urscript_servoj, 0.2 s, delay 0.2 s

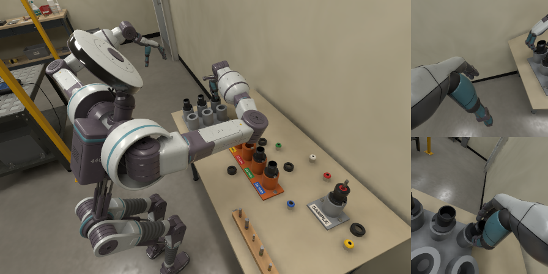R joints 106 13 -73 84 69 -65 8, 779 214 134, -1 0 -100, 50 87 -1, 46, tips 21 25 153, 33 92 155, 9 93 154. L joints 95 96 -46 110 89 -70 16, 603 587 330, 0 0 -100, -100 0 0, 119, tips 22 14 152, 30 -130 154, 6 -130 154. Torso joints 386. Camera -47 -740 916, 44 59 -68, 74 -66 -10
servoj([1.8472, 0.2255, -1.2817, 1.4665, 1.2068, -1.1296, 0.1403]) # right
rq_move(156) # right
set_thumb([0.021, 0.025, 0.153]) # right
set_index([0.033, 0.092, 0.155]) # right
set_middle([0.009, 0.093, 0.154]) # right
servoj([1.6545, 1.6787, -0.8107, 1.9164, 1.5477, -1.2201, 0.2845]) # left
rq_move(0) # left
set_thumb([0.022, 0.014, 0.152]) # left
set_index([0.030, -0.130, 0.154]) # left
set_middle([0.006, -0.130, 0.154]) # left
set_torso([0.386])

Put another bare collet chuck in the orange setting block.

servoj([1.8415, 0.2269, -1.2904, 1.4658, 1.2010, -1.1171, 0.1411]) # right
rq_move(153) # right
set_thumb([0.022, 0.024, 0.153]) # right
set_index([0.033, 0.092, 0.154]) # right
set_middle([0.009, 0.092, 0.154]) # right
servoj([1.6538, 1.6790, -0.8116, 1.9163, 1.5478, -1.2189, 0.2842]) # left
